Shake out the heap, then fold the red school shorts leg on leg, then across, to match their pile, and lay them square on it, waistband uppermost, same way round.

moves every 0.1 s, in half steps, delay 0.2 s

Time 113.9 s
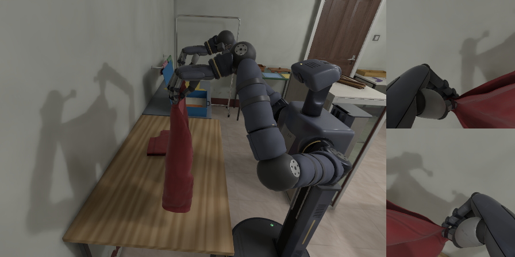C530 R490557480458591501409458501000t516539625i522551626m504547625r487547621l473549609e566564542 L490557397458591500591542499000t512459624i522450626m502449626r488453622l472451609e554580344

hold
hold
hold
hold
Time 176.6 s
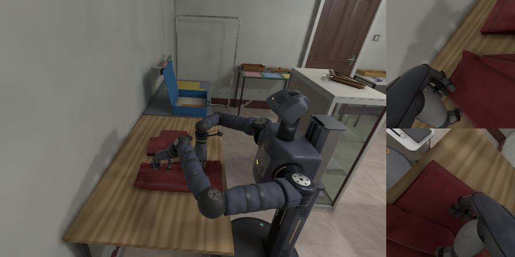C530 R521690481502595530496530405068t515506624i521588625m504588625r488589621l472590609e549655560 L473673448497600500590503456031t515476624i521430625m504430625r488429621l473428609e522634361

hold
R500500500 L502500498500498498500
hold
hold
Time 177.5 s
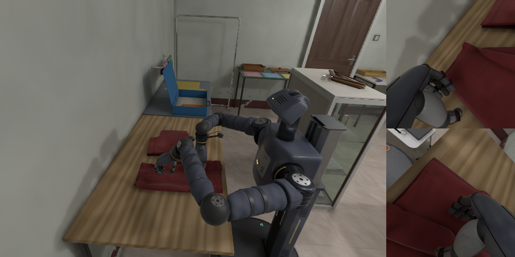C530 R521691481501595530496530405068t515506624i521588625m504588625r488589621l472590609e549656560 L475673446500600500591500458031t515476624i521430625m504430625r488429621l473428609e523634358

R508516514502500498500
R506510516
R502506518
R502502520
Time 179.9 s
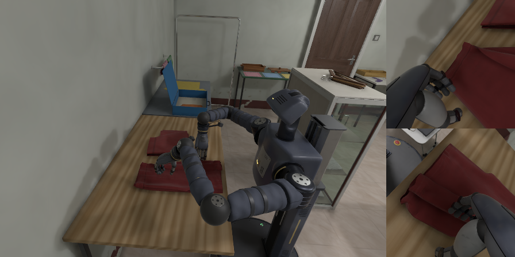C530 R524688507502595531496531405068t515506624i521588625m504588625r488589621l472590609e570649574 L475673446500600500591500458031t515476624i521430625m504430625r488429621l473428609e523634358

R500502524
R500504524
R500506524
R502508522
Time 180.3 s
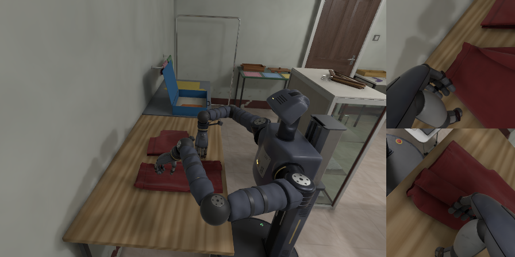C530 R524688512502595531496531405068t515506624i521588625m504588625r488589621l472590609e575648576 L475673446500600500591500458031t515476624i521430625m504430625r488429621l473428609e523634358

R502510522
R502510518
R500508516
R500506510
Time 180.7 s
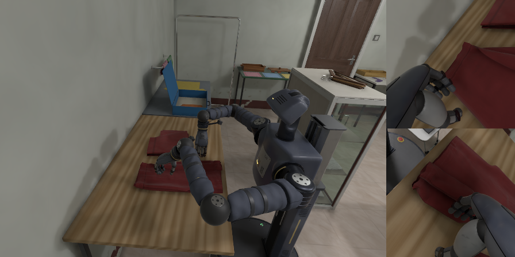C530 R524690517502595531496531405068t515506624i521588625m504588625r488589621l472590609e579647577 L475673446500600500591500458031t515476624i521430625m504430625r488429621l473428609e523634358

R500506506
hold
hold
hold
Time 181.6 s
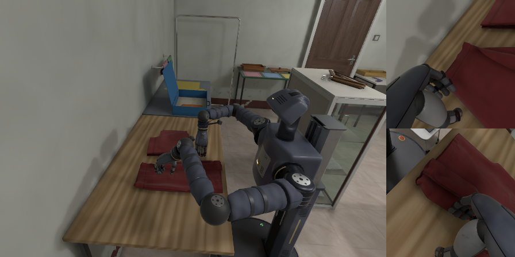C530 R524690518502595532497532405068t515506624i521588625m504588625r488589621l472590609e578647577 L475673446500600500591500458031t515476624i521430625m504430625r488429621l473428609e523634358

R500476460506500500500
R500488454508500500500
R502498450508500500500
R500500446506500500500
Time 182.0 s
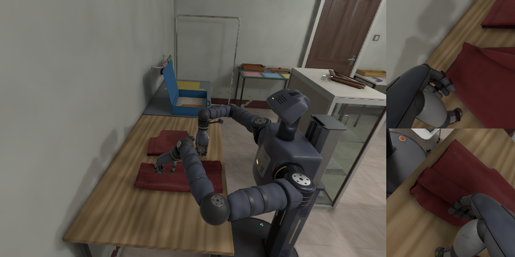C530 R524684510502593536497536407068t515506624i521588625m504588625r488589621l472590609e568648573 L475673446500600500591500458031t515476624i521430625m504430625r488429621l473428609e523634358

R499502442506500500500
R499502442508500500500
R500502444508500500500
R500504446506500500500
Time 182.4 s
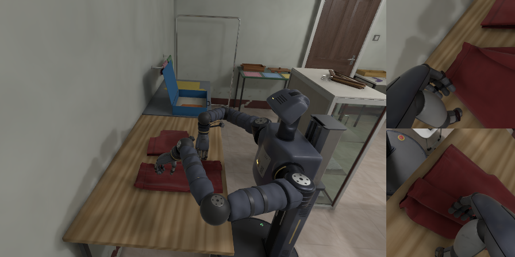C530 R524684498502591541497541409068t515506624i521588625m504588625r488589621l472590609e556650566 L475673446500600500591500458031t515476624i521430625m504430625r488429621l473428609e523634358

R500508450504500500500
R500520456
R502532462
R502538478
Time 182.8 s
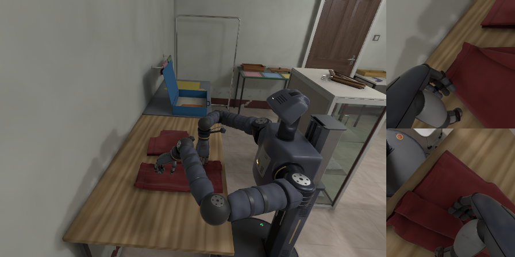C530 R524686486502589546497546411068t515506624i521588625m504588625r488589621l472590609e546652558 L475673446500600500591500458031t515476624i521430625m504430625r488429621l473428609e523634358

R500536496
R500528506
R500516508
R500508506
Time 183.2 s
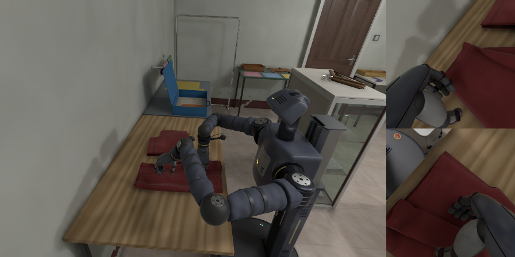C530 R524693484502589546497546411068t515506624i521588625m504588625r488589621l472590609e546656556 L475673446500600500591500458031t515476624i521430625m504430625r488429621l473428609e523634358

hold
hold
hold
hold
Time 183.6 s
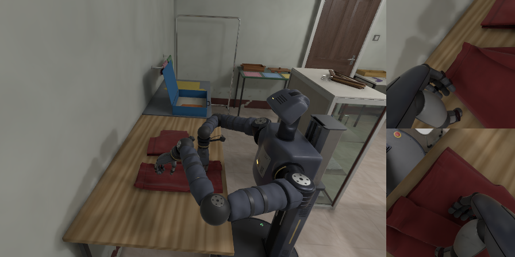C530 R524695485502589545497545411068t515506624i521588625m504588625r488589621l472590609e546657557 L475673446500600500591500458031t515476624i521430625m504430625r488429621l473428609e523634358

hold
R500500504
R500500510
R500500514
R500498516
R500498518
R500500518
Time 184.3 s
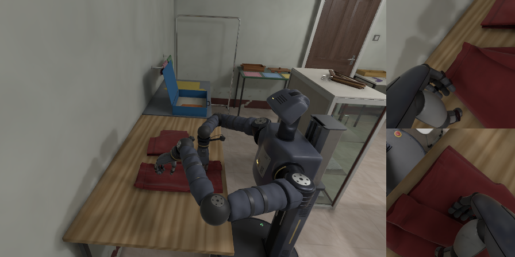C530 R524695487502589545497545411068t515506624i521588625m504588625r488589621l472590609e549656559 L475673446500600500591500458031t515476624i521430625m504430625r488429621l473428609e523634358

R502502518
R502500520
R500500518
R500500516
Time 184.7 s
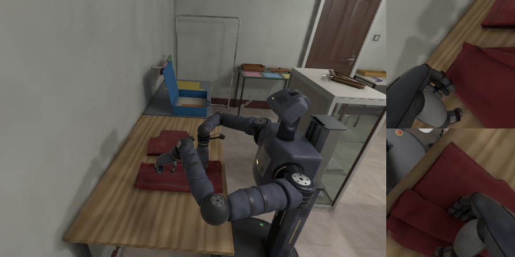C530 R524695491502589545497545411068t515506624i521588625m504588625r488589621l472590609e552655562 L475673446500600500591500458031t515476624i521430625m504430625r488429621l473428609e523634358

R500500514502502500500
R500500510
R500500506
R500500504
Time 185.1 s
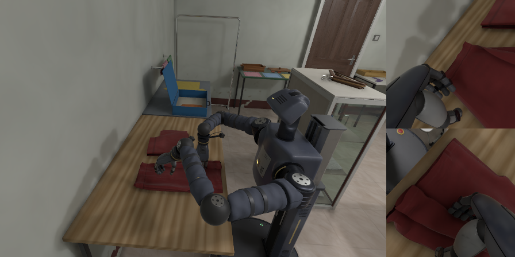C530 R524695494502589546496546411068t515506624i521588625m504588625r488589621l472590609e554655564 L475673446500600500591500458031t515476624i521430625m504430625r488429621l473428609e523634358

hold
hold
hold
hold
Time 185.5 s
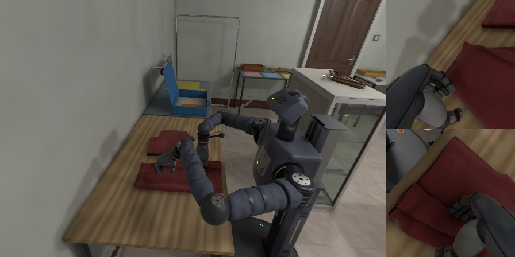C530 R524695495502589546496546411068t515506624i521588625m504588625r488589621l472590609e554655564 L475673446500600500591500458031t515476624i521430625m504430625r488429621l473428609e523634358

R500500502
R500500504
R500500508
R500500512
R500500516
R500500518498500502500
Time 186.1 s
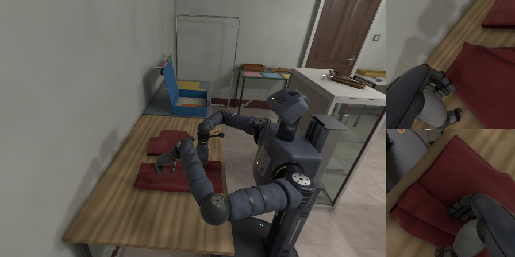C530 R524695497502589546496546411068t515506624i521588625m504588625r488589621l472590609e556654565 L475673446500600500591500458031t515476624i521430625m504430625r488429621l473428609e523634358

R500500518
R502500518
R500500518
R500500518
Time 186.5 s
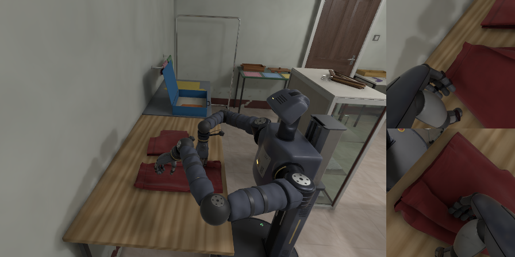C530 R524695500501589545496545411068t515506624i521588625m504588625r488589621l472590609e560654568 L475673446500600500591500458031t515476624i521430625m504430625r488429621l473428609e523634358

R500500516
R500500514
R500500510
R500500506
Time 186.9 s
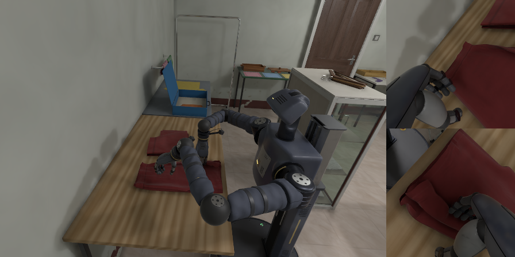C530 R524695504501589545496545411068t515506624i521588625m504588625r488589621l472590609e562653570 L475673446500600500591500458031t515476624i521430625m504430625r488429621l473428609e523634358

hold
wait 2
R502500502i500499500
R502500504
R504502508500498498500
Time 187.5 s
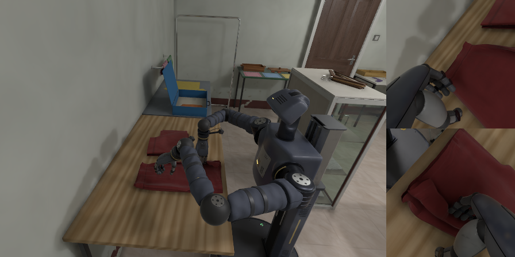C530 R524695505501589545496545411068t515506624i521588625m504588625r488589621l472590609e563652570 L475673446500600500591500458031t515476624i521430625m504430625r488429621l473428609e523634358

R506502512
R508500514
R508500516
R508500516
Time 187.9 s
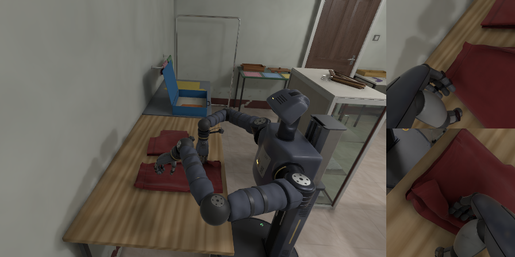C530 R525695507502589545497545411068t515506624i521588625m504588625r488589621l472590609e566652571 L475673446500600500591500458031t515476624i521430625m504430625r488429621l473428609e523634358

R508500516m499500500
R510500516i501500500
R510502516i501501500
R510500516
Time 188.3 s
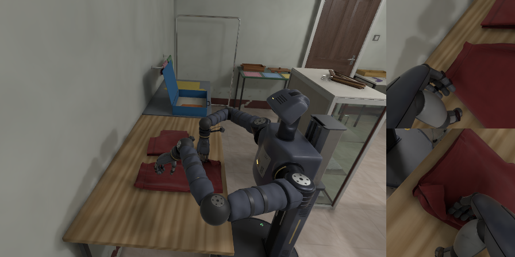C530 R527695510502589545497545411067t515506624i521587625m504588625r488589621l472590609e570651574 L475673446500600500591500458031t515476624i521430625m504430625r488429621l473428609e523634358

R510500516i500501500m501500500
R510500516
R510500514
R512498514
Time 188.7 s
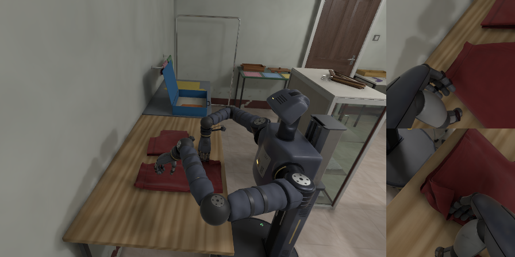C530 R529695514502589545497545411068t515506624i521588625m504588625r488589621l472590609e574649575 L475673446500600500591500458031t515476624i521430625m504430625r488429621l473428609e523634358

R512498514
R510498514
R508498510
R506498508
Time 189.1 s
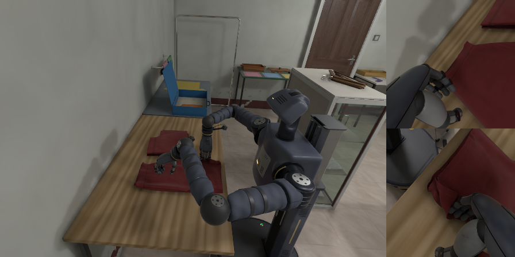C530 R532695517502589545497545411068t515506624i521588625m504588625r488589621l472590609e578647577 L475673446500600500591500458031t515476624i521430625m504430625r488429621l473428609e523634358

R504500504
R502500502
hold
hold
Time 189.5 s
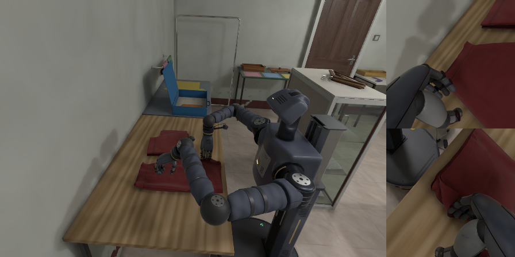C530 R533695518502589545497545411068t515506624i521588625m504588625r488589621l472590609e580647578 L475673446500600500591500458031t515476624i521430625m504430625r488429621l473428609e523634358

R500498498500504500500
R498496496500506500500
R494494492500512500500
R492490488500518500500
R492488484498522500500
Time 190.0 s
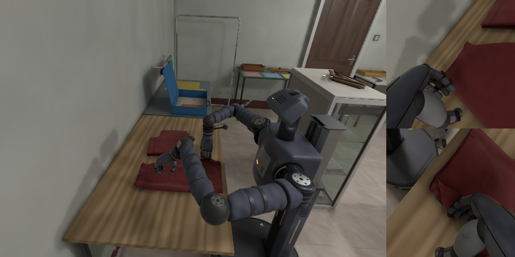C530 R532694517504589545492545411068t515506624i521588625m504588625r488589621l472590609e579647577 L475673446500600500591500458031t515476624i521430625m504430625r488429621l473428609e523634358

R492490482498524500500
R496494480498524500500
R498498478500526500500e486496498
R500500478500526500500e486498496
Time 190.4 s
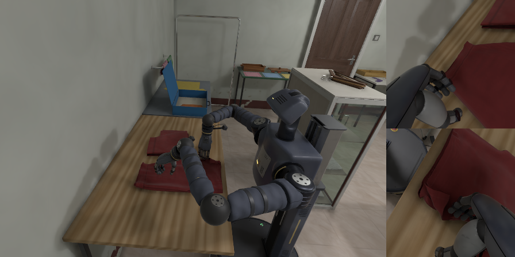C530 R531692513512590542477544413068t515506624i521588625m504588625r488589621l472590609e576648576 L475673446500600500591500458031t515476624i521430625m504430625r488429621l473428609e523634358

R500498478498526502500
R502500476498526502500
R502500476498526500500
R502500480500526500500
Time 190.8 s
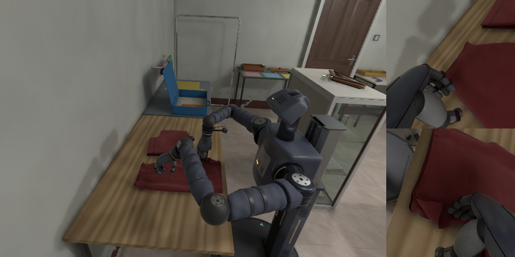C530 R531692508519590539460543419068t515506624i521588625m504588625r488589621l472590609e573648575 L475673446500600500591500458031t515476624i521430625m504430625r488429621l473428609e523634358

R504500484500524500500
R506502488498520500500
R510506492498516500500
R512512496
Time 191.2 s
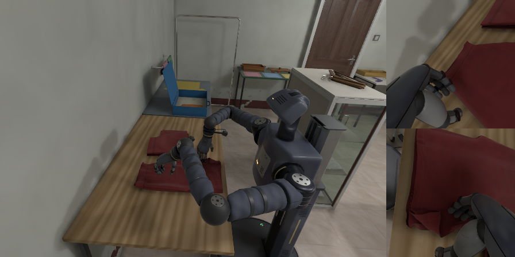C530 R532692504526590534447543427068t515506624i521588625m504588625r488589621l472590609e571649574 L475673446500600500591500458031t515476624i521430625m504430625r488429621l473428609e523634358

R516516498
R516512500
R516506502502498500500
R516500508
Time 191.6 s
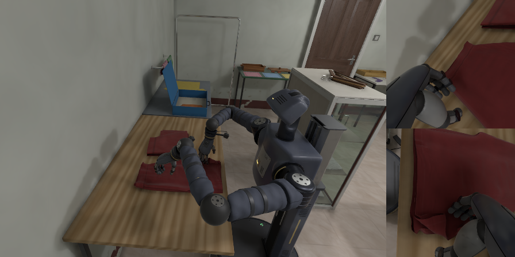C530 R535695504527590533444543429068t515506624i521588625m504588625r488589621l472590609e573649575 L475673446500600500591500458031t515476624i521430625m504430625r488429621l473428609e523634358

R516498514502496498500
R516498518502496498500
R518498518502496498500
R516498520
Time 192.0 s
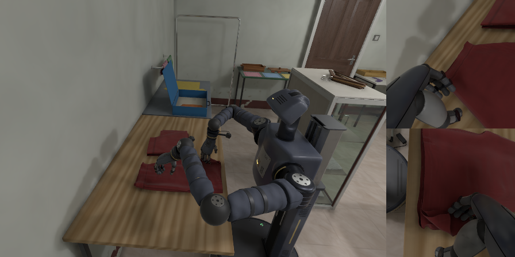C530 R539695506527590535446544428068t515506624i521588625m504588625r488589621l472590609e576648577 L475673446500600500591500458031t515476624i521430625m504430625r488429621l473428609e523634358

R516498520502496500500
R516498518502496498500
R514496518502496498500
R514496518502494498500
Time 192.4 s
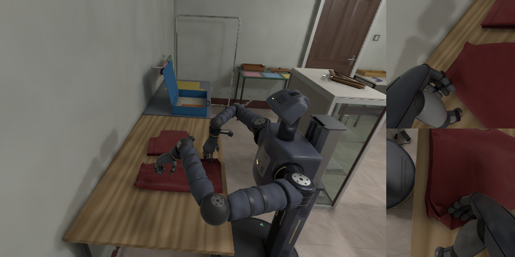C530 R543694511527589537449546427068t515506624i521588625m504588625r488589621l472590609e582645578 L475673446500600500591500458031t515476624i521430625m504430625r488429621l473428609e523634358

R514496516502492498500
R514496516504492498500
R514494516504492498500
R514494516502492498500
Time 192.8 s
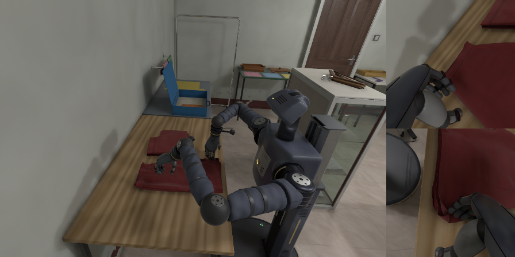C530 R545694514526588540453548426068t515506624i521588625m504588625r488589621l472590609e587643579 L475673446500600500591500458031t515476624i521430625m504430625r488429621l473428609e523634358

R514496518502492498500
R514496518504492498500
R512496516504494498500
R510496516504494498500
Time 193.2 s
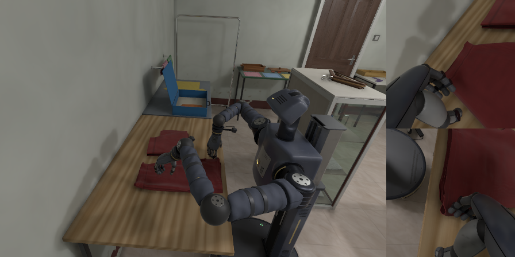C530 R548693518525587543458550424068t515506624i521588625m504588625r488589621l472590609e591641580 L475673446500600500591500458031t515476624i521430625m504430625r488429621l473428609e523634358

R510496514502494498500
R508498510502496500500
R504498506502498500500
R502500502
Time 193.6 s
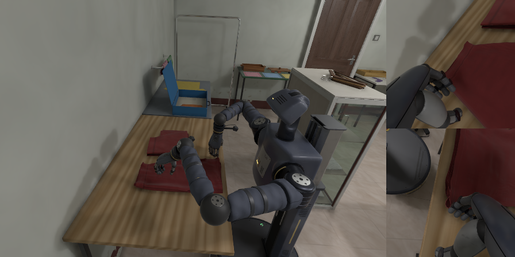C530 R550692521524586546461552424068t515506624i521588625m504588625r488589621l472590609e595639581 L475673446500600500591500458031t515476624i521430625m504430625r488429621l473428609e523634358

hold
hold
hold
R496494500498502500500t500504500i500499500m500499500r500497500l500498500 L506500498t500509500i500491500m500491500r500491500l500490500
R492488500496504502500t500510500i500496500m500498500 L512500496500498500500t500516500i500485500m500485500r500486501l500484500
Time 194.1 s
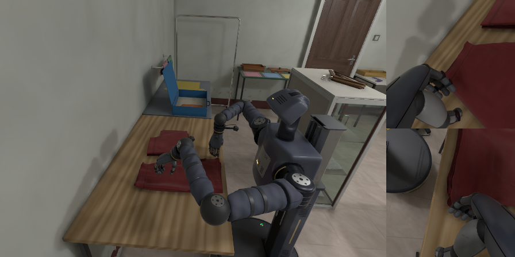C530 R550692522524585546462552424068t515506624i521588625m504588625r488589621l472590609e595639581 L475673446500600500591500458031t515476624i521430625m504430625r488429621l473428609e523634358

R484478498492508506500t500504500i500498500m500499500 L522500494500494500500r500486500
R478470496490510508500t500499500i500498500m500498500 L532500492500490500500e504488492
R472464496486514508500 L536500490498488500500
R466464496484518508500 L536498490500488500500
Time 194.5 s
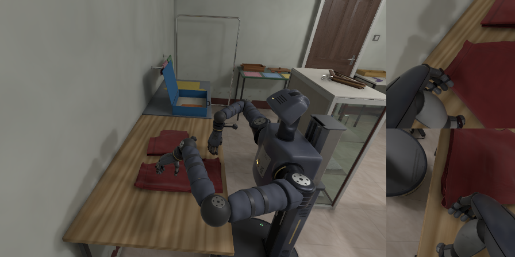C530 R547688521523589541456546423060t515511624i521586625m504587625r488586621l472588609e596638581 L479674445500600500592500461061t515491624i521415625m504415625r488415622l472412609e523633357

R464470496488520510500 L532500494500490498500
R464476492490520510500 L524500496502492498500
R466482490492522510500 L518500496502494500500
R466484488494524508500 L516500496502494500500
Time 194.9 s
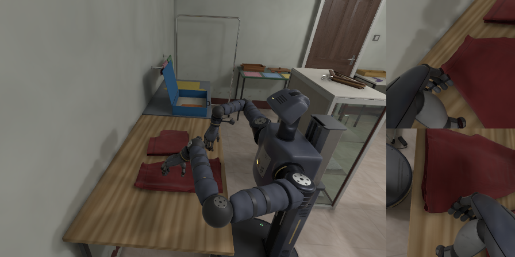C530 R540681519521593529443536426062t515509624i521585625m504586625r488586621l472588609e596638581 L486673443500600501595500468062t515492624i521415625m504415625r488414621l472412609e524632355

R466484486494524508500 L516500498502494498500
R466484484494522510500 L514500498502496498500
R464486484494522510500 L512500496502496498500
R466486482494524510500 L512500496504496498500
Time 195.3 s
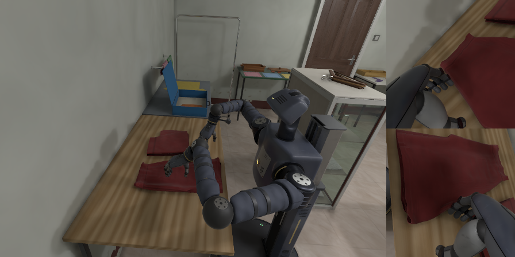C530 R532678516519596521428528436062t515509624i521585625m504586625r488586621l472588609e592639580 L489673443500600502596500472062t515492624i521415625m504415625r488414621l472412609e524632354

R466488482494524510500 L510500498504496500500
R466488480494522510500 L510500498502496500500
R468490480494522508500 L510500498502494498500
R468492482494524508500 L510500500502494498500
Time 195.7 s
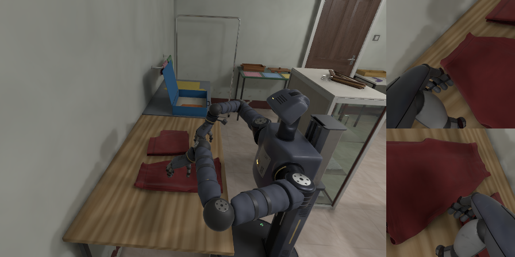C530 R524675512516598513417520449062t515509624i521585625m504586625r488586621l472588609e586641579 L491673442501600505597500475062t515492624i521415625m504415625r488414621l472412609e525633353

R468494482494524510500 L510500500504496500500
R470494482494524510500 L510500498504496500500
R472496482494522510500e478498494 L508500498
R472498482494522510500e478500494 L508500498502496500500
